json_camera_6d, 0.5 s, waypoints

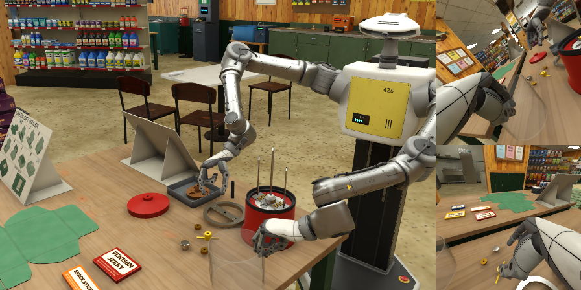R -17 156 1271, 0 99 -17, -100 0 0, 29, tips 13 19 134, 16 82 135, 7 47 80, -11 43 71. L 127 296 1032, -34 82 46, 88 45 -15, 0, tips 17 -43 133, 26 -58 135, 7 -56 135, -11 -47 60. Base. Camera 794, 0 -93 -37
{"right": {"position": [-0.017, 0.156, 1.271], "rotation": [-0.004, -0.169, -0.986, -1.000, 0.001, 0.004], "gripper": 0.029, "thumb": [0.013, 0.019, 0.134], "index": [0.016, 0.082, 0.135], "middle": [0.007, 0.047, 0.080], "ring": [-0.011, 0.043, 0.071]}, "left": {"position": [0.127, 0.296, 1.032], "rotation": [0.332, -0.351, 0.875, 0.880, 0.450, -0.153], "gripper": 0.000, "thumb": [0.017, -0.043, 0.133], "index": [0.026, -0.058, 0.135], "middle": [0.007, -0.056, 0.135], "ring": [-0.011, -0.047, 0.060]}, "base": [0.000, 0.000, 0.000]}

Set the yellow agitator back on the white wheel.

{"right": {"position": [-0.033, 0.262, 1.314], "rotation": [0.131, -0.177, -0.976, -0.988, 0.058, -0.143], "gripper": 0.029, "thumb": [0.013, 0.020, 0.134], "index": [0.016, 0.082, 0.135], "middle": [0.007, 0.047, 0.080], "ring": [-0.011, 0.043, 0.070]}, "left": {"position": [0.127, 0.296, 1.032], "rotation": [0.332, -0.352, 0.875, 0.878, 0.455, -0.151], "gripper": 0.000, "thumb": [0.013, -0.081, 0.112], "index": [0.020, -0.036, 0.123], "middle": [0.004, -0.033, 0.118], "ring": [-0.011, -0.046, 0.061]}, "base": [0.000, 0.000, 0.000]}
